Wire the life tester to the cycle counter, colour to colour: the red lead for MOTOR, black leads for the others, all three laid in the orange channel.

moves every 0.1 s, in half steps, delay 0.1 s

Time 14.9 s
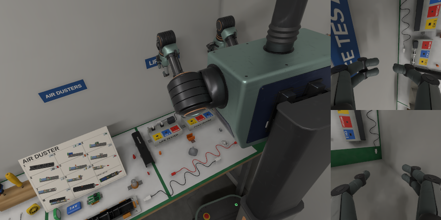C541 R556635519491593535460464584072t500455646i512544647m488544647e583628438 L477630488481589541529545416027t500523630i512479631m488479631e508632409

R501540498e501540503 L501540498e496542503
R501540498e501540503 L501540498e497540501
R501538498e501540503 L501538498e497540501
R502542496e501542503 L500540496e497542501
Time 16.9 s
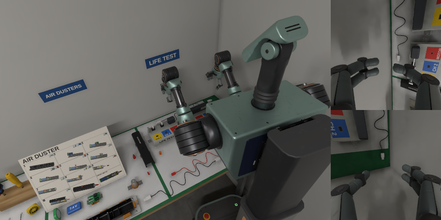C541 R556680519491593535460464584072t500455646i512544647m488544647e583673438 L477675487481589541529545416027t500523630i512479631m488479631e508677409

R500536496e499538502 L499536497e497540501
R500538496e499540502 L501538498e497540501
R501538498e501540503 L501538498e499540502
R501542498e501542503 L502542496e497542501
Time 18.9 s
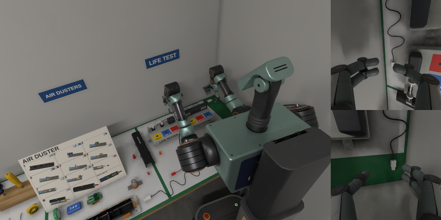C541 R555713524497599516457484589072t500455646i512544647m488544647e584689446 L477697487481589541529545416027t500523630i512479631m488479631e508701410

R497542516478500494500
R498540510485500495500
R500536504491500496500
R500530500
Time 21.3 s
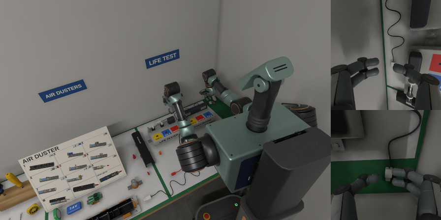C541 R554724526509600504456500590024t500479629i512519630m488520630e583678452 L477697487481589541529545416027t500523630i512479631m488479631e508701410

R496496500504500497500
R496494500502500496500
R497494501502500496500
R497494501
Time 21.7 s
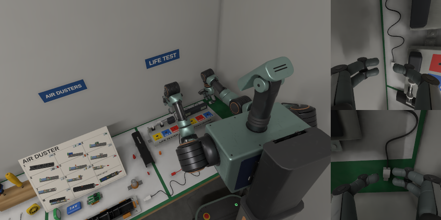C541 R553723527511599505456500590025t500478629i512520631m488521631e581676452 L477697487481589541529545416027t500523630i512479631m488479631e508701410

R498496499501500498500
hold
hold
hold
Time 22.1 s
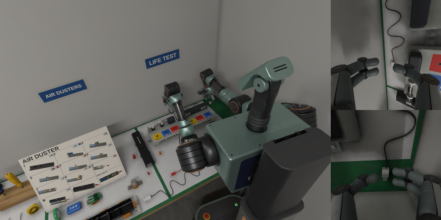C541 R552723527513599506456500590025t500478629i512521631m488521631e581675453 L477697487481589541529545416027t500523630i512479631m488479631e508701410

hold
hold
R503496495
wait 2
R502498496
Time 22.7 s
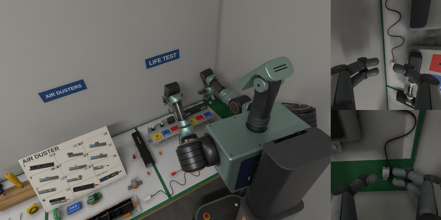C541 R552723527513599506456500590025t500478629i512521631m488521631e581675452 L477697487481589541529545416027t500523630i512479631m488479631e508701410

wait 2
R502502496
R502506496500504500500
R501512498500510500500
R503518499500512500500
R504520497502512501500
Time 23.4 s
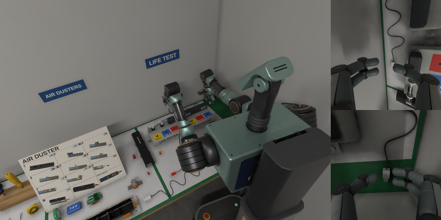C541 R552725527513599505459500591025t500478629i512521631m488521631e581675452 L477697487481589541529545416027t500523630i512479631m488479631e508701410

R504520497502512501500
R504516497500508500500
R504512500500504500500t500503500i500497500m500497500
R504506500t500505500i500495500m500495500
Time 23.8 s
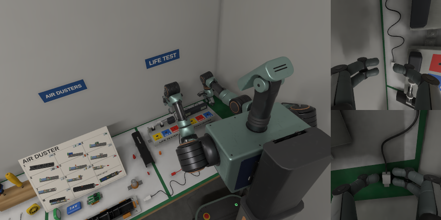C541 R553729527513599504466500594025t500478629i512521631m488521631e581675453 L477697487481589541529545416027t500523630i512479631m488479631e508701410

R504502497t500505500i500495500m500495500
Rt500504500i500495500m500495500
Rt500503500i500496501m500495500
Ri500496501m500498500
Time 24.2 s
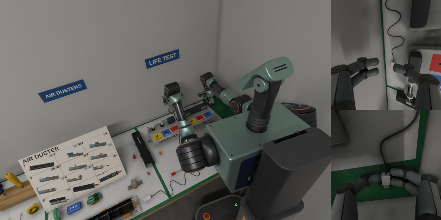C541 R553730527513599505467500594015t500483629i512516630m488516631e581675453 L477697487481589541529545416027t500523630i512479631m488479631e508701410

Rt500498500i500496501m500500499
Ri500496501
Ri500495501
Rt500499500i500495500
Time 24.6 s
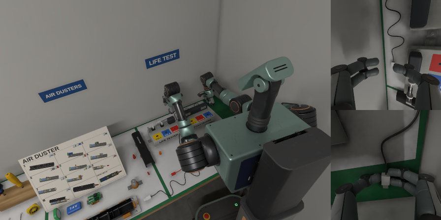C541 R553730527513599505467500594014t500482630i512511630m488515630e581675453 L477697487481589541529545416027t500523630i512479631m488479631e508701410

Ri500495501
R503502495i500495501
hold
R503500495i500495500
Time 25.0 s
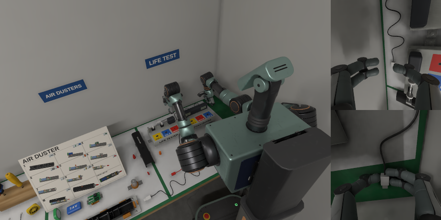C541 R553730527513599505467500594013t500481630i512507630m488515630e581675453 L477697487481589541529545416027t500523630i512479631m488479631e508701410

R503496495i500495500
R502486496t500503499i500499499
R502474496504500502500t500507497i500497497m500497499
R503458495509498504500t500512495i500494495m500493497
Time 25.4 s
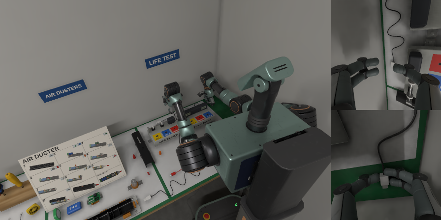C541 R553729527513599504467500594012t500481630i512504632m488515630e581675453 L477698487481589541529545416027t500523630i512479631m488479631e508701410

R502446490511498505500t500508496i500494496m500495498
R502430490514500507500t500509496i500493496m500494498 L501498498
R504420491518500508500t500510495i500492495m500493497
R508416488522500510500t500511494i500490495m500492497
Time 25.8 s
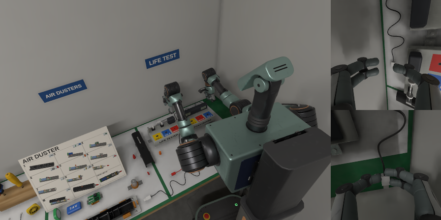C541 R553718526509599513467491594008t500484629i512505631m488514630e581682449 L477697487481589541529545416027t500523630i512479631m488479631e508701410

R508416488524500511500t500513493i500489494m500490496
R507416486524498511500t500514492i500488493m500489495
R505416485525496512500t500515491i500488492m500489494
R507416486527494513500
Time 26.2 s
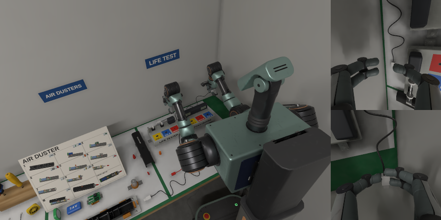C541 R554703525501596528468474591007t500485630i512504631m488513630e580687445 L477697487481589541529545416027t500523630i512479631m488479631e508701410

R508416484527494513500m500488495
R508416484527494513500
R507418486527494513500i500488493
R507416486529494514500t500513492i500489494m500490495
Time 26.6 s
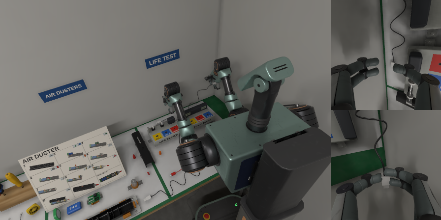C541 R556682522490587548468451581007t500485630i512504631m488513630e579690442 L477697487481589541529545416027t500523630i512479631m488479631e508701410

R508418484530494512500t500511494i500491495m500491496
R507426486526494510500
R505438489523496508500
R504452491516498508500i500490494
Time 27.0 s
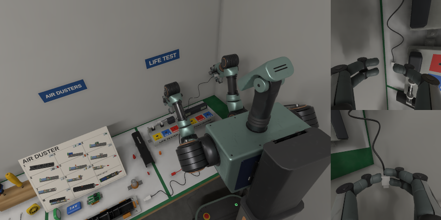C541 R557665519480574564469433567007t500485630i512504631m488513630e577690441 L477697487481589541529545416027t500523630i512479631m488479631e508701410

R503468493511498505500
R502482496
hold
hold
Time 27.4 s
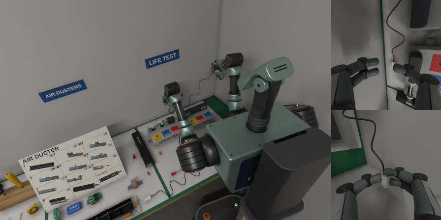C541 R557658519476567570471426561007t500485630i512504631m488513630e577689441 L477698487481589541529545416027t500523630i512479631m488479631e508701410

hold
hold
hold
hold
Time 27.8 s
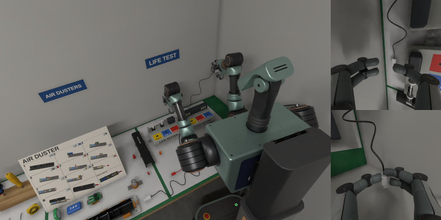C541 R557658519476567570471426561007t500485630i512504631m488513630e577689441 L477698487481589541529545416027t500523630i512479631m488479631e508701410

hold
hold
hold
hold
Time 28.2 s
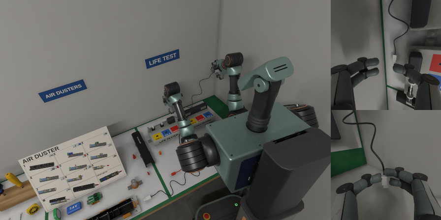C541 R557658519476567570471426561007t500485630i512504631m488513630e577689441 L477698487481589541529545416027t500523630i512479631m488479631e508701410

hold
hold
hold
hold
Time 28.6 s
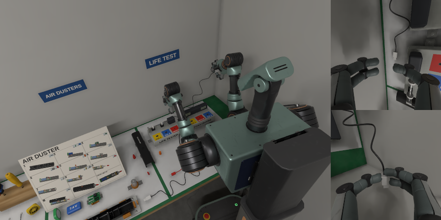C541 R557658519476567570471426561007t500485630i512504631m488513630e577689441 L477698487481589541529545416027t500523630i512479631m488479631e508701410

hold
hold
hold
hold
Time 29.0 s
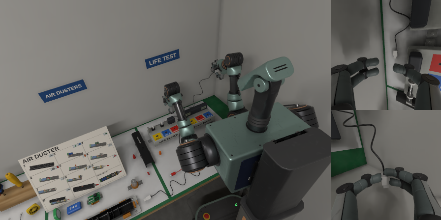C541 R557658519476567570471426561007t500485630i512504631m488513630e577689441 L477698487481589541529545416027t500523630i512479631m488479631e508701410

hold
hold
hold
R501490498503500499500
R501480498504500500500
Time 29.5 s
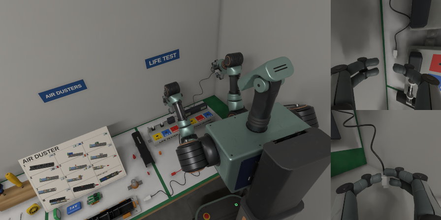C541 R557658519476567570471426561007t500485630i512504631m488513630e577689441 L477698487481589541529545416027t500523630i512479631m488479631e508701410

R499468497505502503500
R499456497508504502500
R501446498508504502500
R500438500510504502500
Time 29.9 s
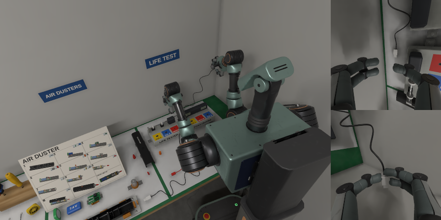C541 R557650519477563574472423557007t500485630i512504631m488513630e575686442 L477698487481589541529545416027t500523630i512479631m488479631e508701410

R500442500510504502500
R499452497508502502500
R499464497506502501500
R501474498504502500500
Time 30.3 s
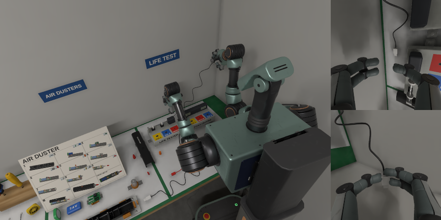C541 R557640519477559578475419553007t500485630i512504631m488513630e573679445 L477698487481589541529545416027t500523630i512479631m488479631e508701410

hold
R501494498
hold
hold
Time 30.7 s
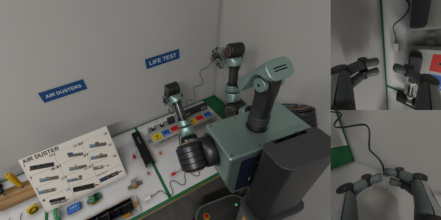C541 R557637519478557579475418552007t500485630i512504631m488513630e573677446 L477698487481589541529545416027t500523630i512479631m488479631e508701410

hold
hold
hold
hold
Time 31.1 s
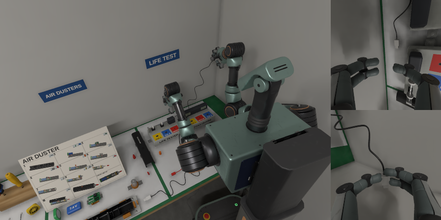C541 R557637519478557579475418552007t500485630i512504631m488513630e573677446 L477698487481589541529545416027t500523630i512479631m488479631e508701410

hold
hold
hold
hold
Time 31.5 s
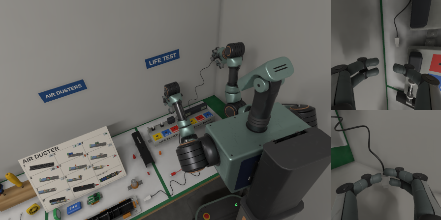C541 R557637519478557579475418552007t500485630i512504631m488513630e573677446 L477698487481589541529545416027t500523630i512479631m488479631e508701410

hold
hold
hold
hold
